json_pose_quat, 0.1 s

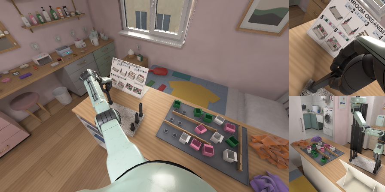R 634 564 189, -1 0 -100, 100 -2 -1, 15, tips 19 38 148, 31 72 150, 8 72 149, -13 52 68. Base. Camera 104 28 844, 64 24 -73, 35 -94 0
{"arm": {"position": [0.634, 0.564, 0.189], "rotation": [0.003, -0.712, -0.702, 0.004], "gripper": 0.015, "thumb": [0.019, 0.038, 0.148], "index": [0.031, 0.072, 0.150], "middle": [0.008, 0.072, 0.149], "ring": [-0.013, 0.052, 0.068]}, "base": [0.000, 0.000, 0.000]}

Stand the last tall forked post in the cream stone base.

{"arm": {"position": [0.633, 0.563, 0.179], "rotation": [0.003, -0.713, -0.701, 0.005], "gripper": 0.000, "thumb": [0.020, 0.055, 0.143], "index": [0.030, 0.064, 0.147], "middle": [0.007, 0.064, 0.146]}}
